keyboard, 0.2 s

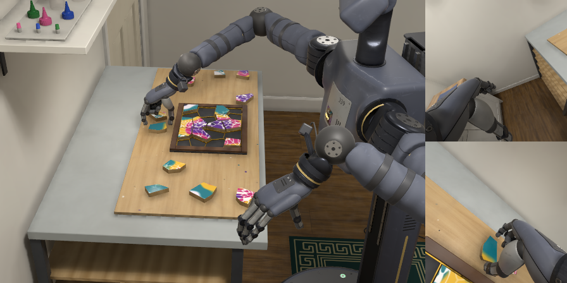R -168 985 1642, 0 100 -1, -100 0 -2, 42, tips 15 7 124, 15 86 125, 6 43 74, -10 41 65, -22 39 59. L 125 788 904, 0 100 0, 98 0 20, 96, tips 15 12 123, 21 -106 124, 4 -106 125, -13 -107 122, -28 -104 102. Base. Camera 1867, 1 54 84, 100 -1 0

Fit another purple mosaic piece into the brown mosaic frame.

R> a1 f5 x1 thumb 0 3 0 index 0 -3 0
